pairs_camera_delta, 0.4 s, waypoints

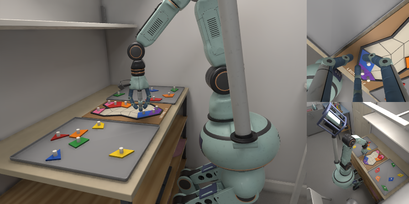R -59 23 953, 5 94 33, -11 -32 94, 27, tips 0 -21 146, 18 11 146, -19 11 146. Base. Camera 404, -4 -94 -33

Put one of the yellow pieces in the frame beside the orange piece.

position x=-19 y=+30 z=-94 rotation rx=-1.7 ry=-25.3 rz=-8.5 grip=-1 thumb thumb_x=+0 thumb_y=+0 thumb_z=+0 index index_x=+0 index_y=+0 index_z=+0 middle middle_x=+0 middle_y=+0 middle_z=+0 | base forward=+0 left=+0 turn_left=+0.0
